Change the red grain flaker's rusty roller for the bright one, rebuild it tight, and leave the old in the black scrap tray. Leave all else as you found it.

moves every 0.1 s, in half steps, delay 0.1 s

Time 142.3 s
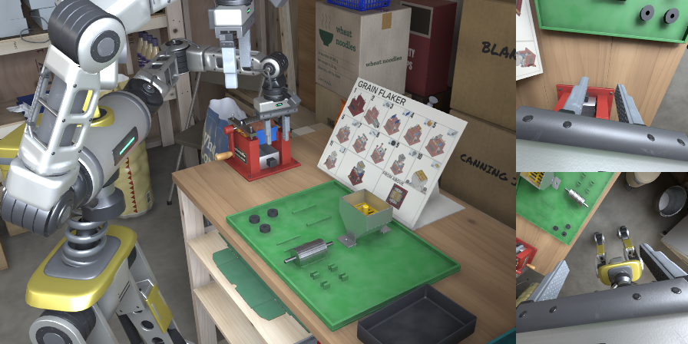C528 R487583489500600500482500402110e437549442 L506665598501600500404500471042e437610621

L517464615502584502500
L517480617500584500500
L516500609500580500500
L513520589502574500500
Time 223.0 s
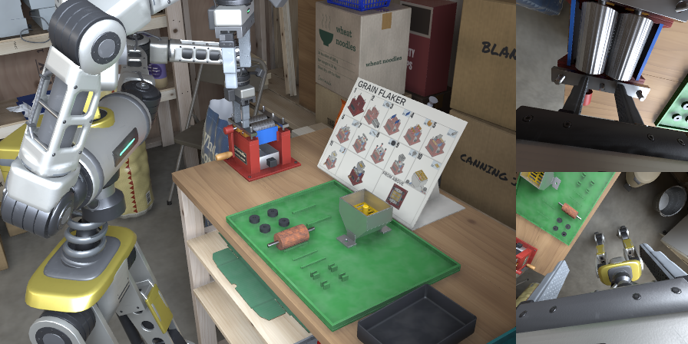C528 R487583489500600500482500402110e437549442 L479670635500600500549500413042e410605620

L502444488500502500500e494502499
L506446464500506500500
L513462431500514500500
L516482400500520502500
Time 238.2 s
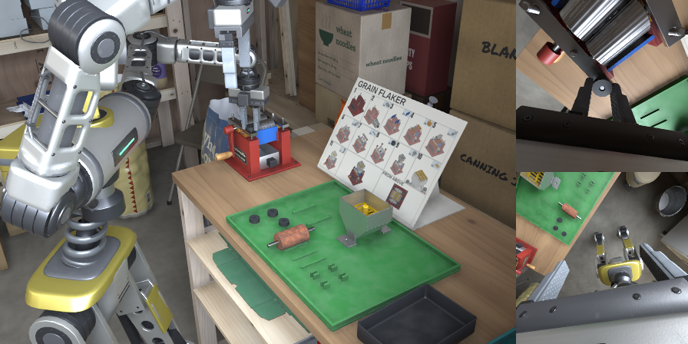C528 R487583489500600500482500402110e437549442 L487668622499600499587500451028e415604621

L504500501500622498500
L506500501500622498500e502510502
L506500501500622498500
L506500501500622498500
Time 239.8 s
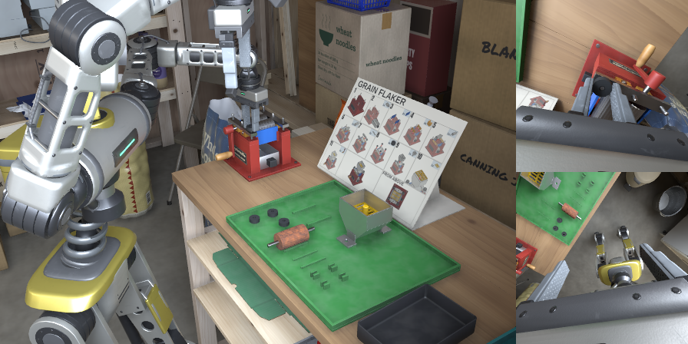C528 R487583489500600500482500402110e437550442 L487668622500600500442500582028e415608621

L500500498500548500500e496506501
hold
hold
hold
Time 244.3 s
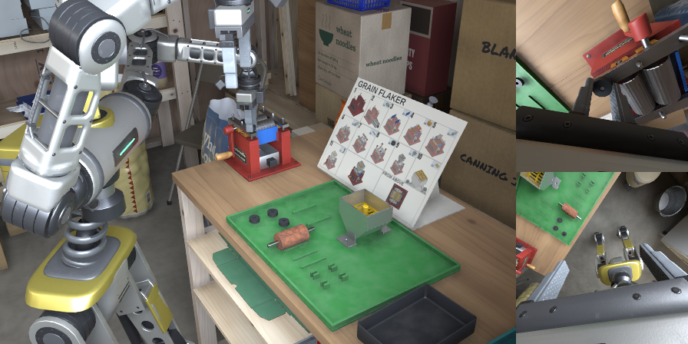C528 R487583489500600500482500402110e437549442 L487669622500600500528500596026e416603620

L500500500500550500500
L500500500500594500500e502510502
L500500500500616500500
L500500502500620500500
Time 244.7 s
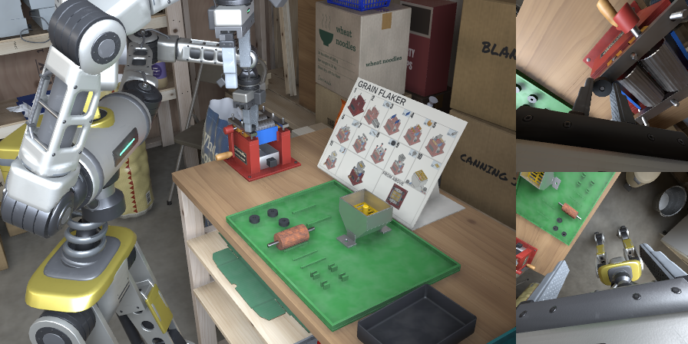C528 R487583489500600500482500402110e437549442 L487669622500600500559500581026e416603620

L500500502500622500500
L502500502500622498500e496506501
L502500502500622498500
L502500502502622498500
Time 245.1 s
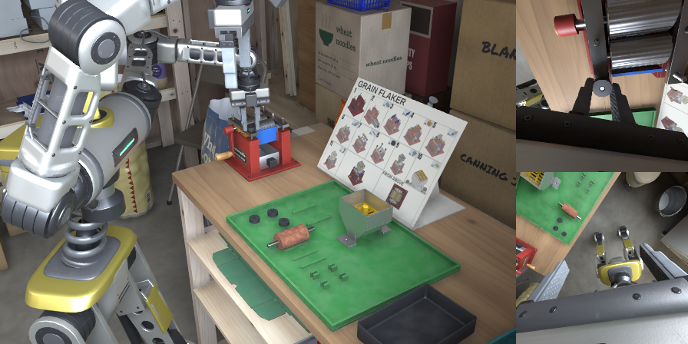C528 R487583489500600500482500402110e437549442 L487669622500600499600500505026e416604620

L502500502502622498500e498504500
L504500501500622498500
L504500501500622498500
L504500501500620498500e502510502
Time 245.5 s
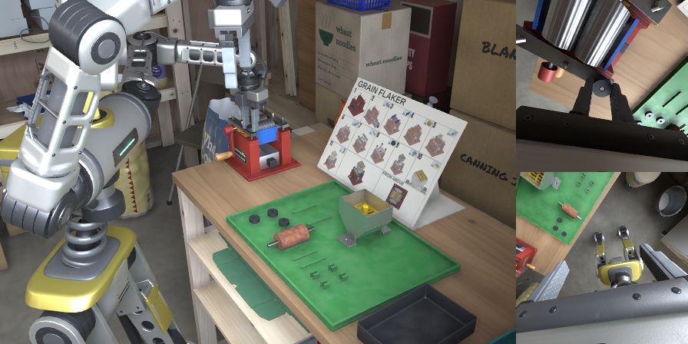C528 R487583489500600500482500402110e437549442 L487669622499600500566500425026e415605621

L504500501500620498500
L504500499500622498500
L506500499500622498500
L506500499500622498500
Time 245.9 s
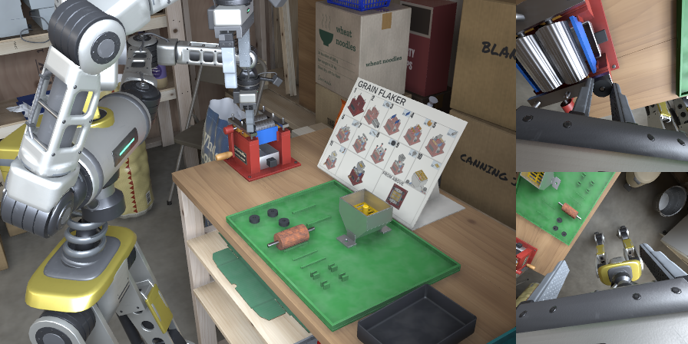C528 R487583489500600500482500402110e437549442 L486669622499600500483500401026e415606621

L506500499500622498500e498506500
L504500499498622498500
L504500497498622498500
L504500497500622498500e502508502
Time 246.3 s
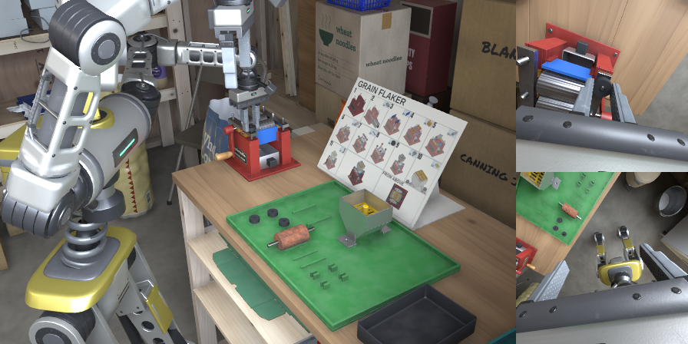C528 R487583489500600500482500402110e437550442 L487669622499600500413500451026e415607621

L504500497500622498500
L504500497500622498500
L504500497500622500500
L502500498498622500500e498506500
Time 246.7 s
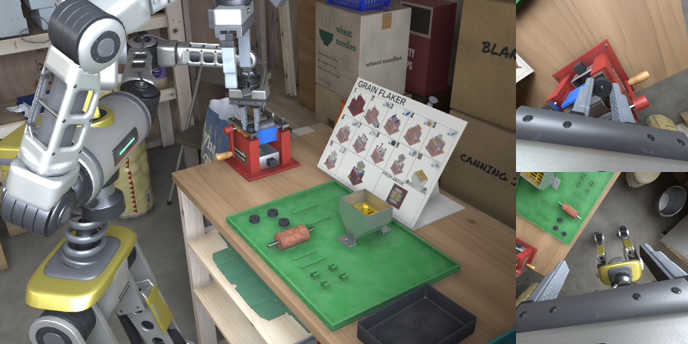C528 R487583489500600500482500402110e437549442 L487669622500600500407500538026e415607621

L502500498498622500500
L502500498500614500500
L502500498500572498500
hold
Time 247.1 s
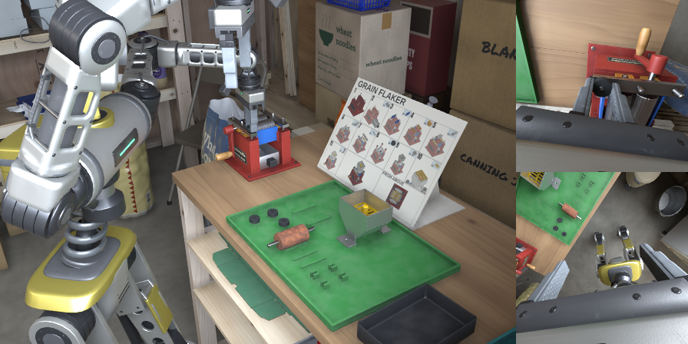C528 R487583489500600500482500402110e437549442 L487669622500600500470500595026e415608621

L502500500498504500500
hold
hold
L502500500500500500511
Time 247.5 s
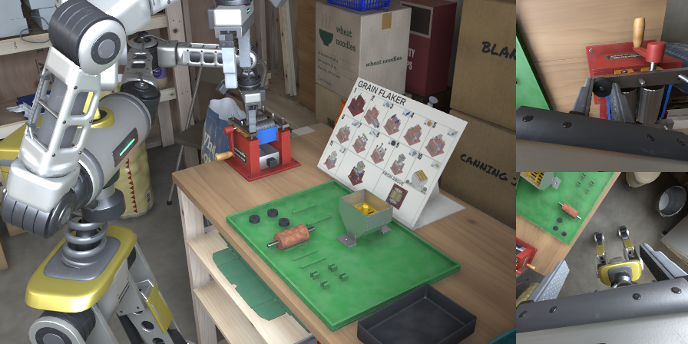C528 R487583489500600500482500402110e437549442 L487669622500600500481500598026e415608621

hold
hold
L498500500
L498500500500490500500
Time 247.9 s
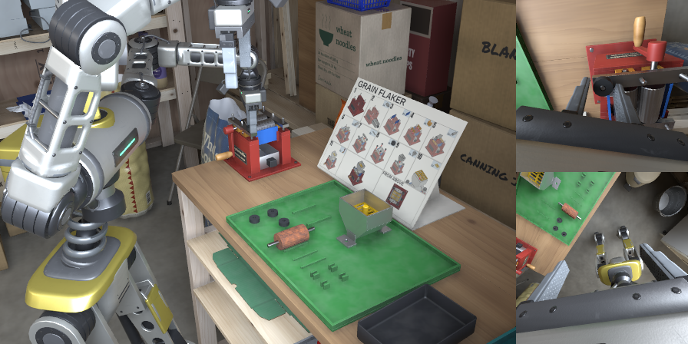C528 R487583489500600500482500402110e437549442 L487669622500600500482500598037e416608621

L500500500500450500500e498504500
L500500500500406500500
L500500500500384500500
L500500500500378500500e500498500
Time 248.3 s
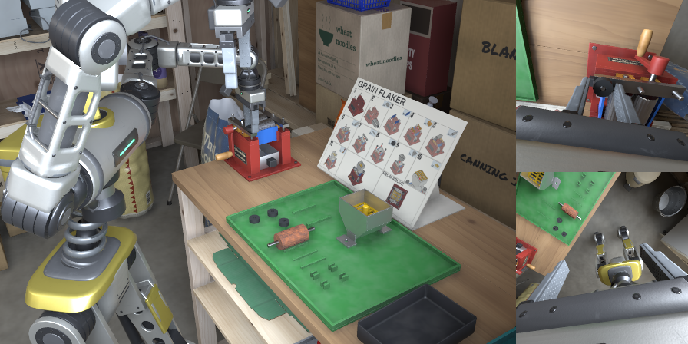C528 R487583489500600500482500402110e437549442 L487669622500600500449500586037e415608621

L500500500500378500500
L500500500500378500500
L500500500500378500500e500498500
L500500500500378500500
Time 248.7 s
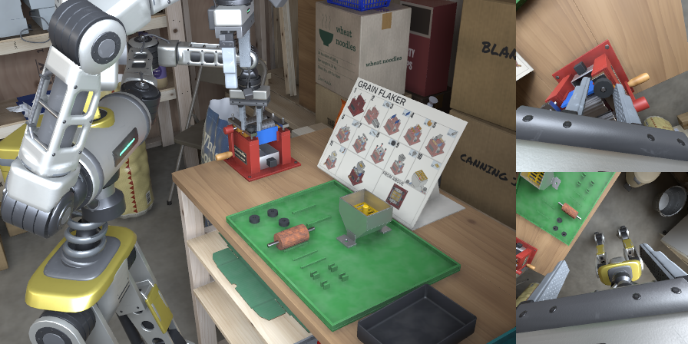C528 R487583489500600500482500402110e437549442 L487669622500600500401500513037e416607621

L500500500500380498500
L498500500500380500500e500502500
L500500500500378500500
L502500500500378500500
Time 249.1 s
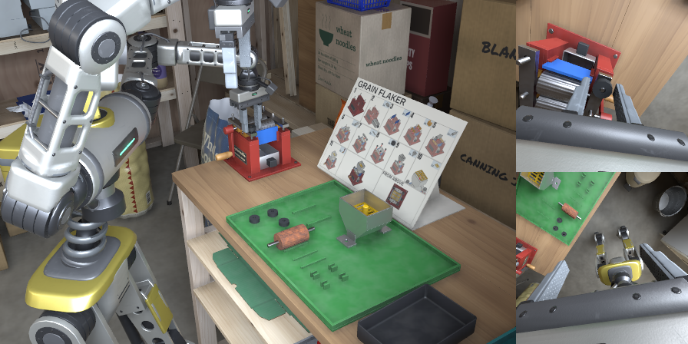C528 R487583489500600500482500402110e437549442 L487669622500600500427500431037e415607621

L500500500500378500500
L500500500500378500500e500500500
L500500500500380500500
L500500500500380500500
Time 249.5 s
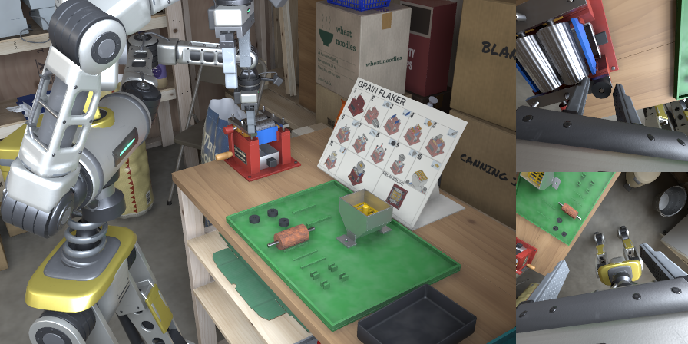C528 R487583489500600500482500402110e437549442 L487669622500600500509500400037e416606621

L500500500500378500500
L500500500500378500500e500498500
L500500500500378500500
L500500500500378500500
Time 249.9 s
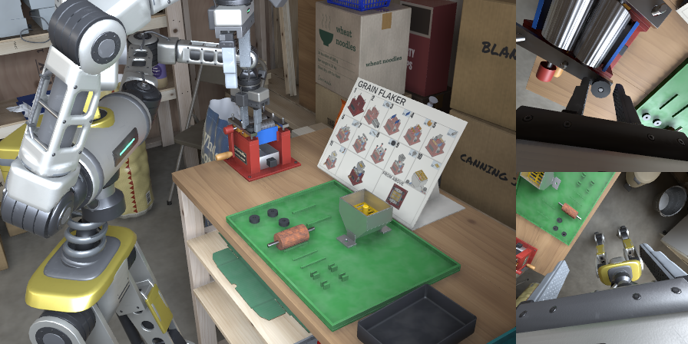C528 R487583489500600500482500402110e437549442 L487669622500600500583500444037e416605621

L500500500500378500500e500500500
L500500500500380500500
L500500500498380500500
L500500500498378500500
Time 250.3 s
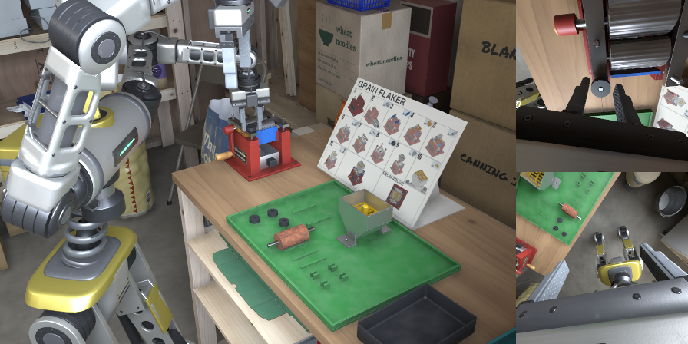C528 R487583489500600500482500402110e437549442 L487669622500600500595500530037e416605621

L500500500500378500500e502498500
L500500500500386502500
L500500500500428500500
L500500500500474500500
